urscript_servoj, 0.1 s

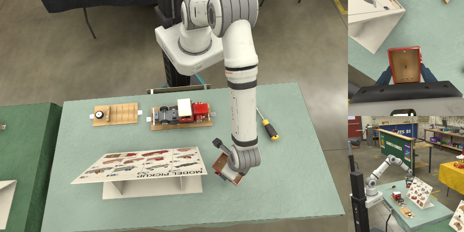R joints 18 46 89 0 44 -40, 633 -188 95, 1 -1 -100, -37 93 -1, 72. Torso joints 531. Base. Camera 658 -393 892, -37 14 -92, 48 88 -6
servoj([0.3158, 0.7967, 1.5618, -0.0038, 0.7724, -0.6925])
rq_move(89)
set_torso([0.531])
set_base([0.000, 0.000, 0.0000])

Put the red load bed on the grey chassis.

servoj([0.3164, 0.6937, 1.5846, -0.0033, 0.8528, -0.7111])
rq_move(96)
set_base([0.000, 0.000, -0.0002])
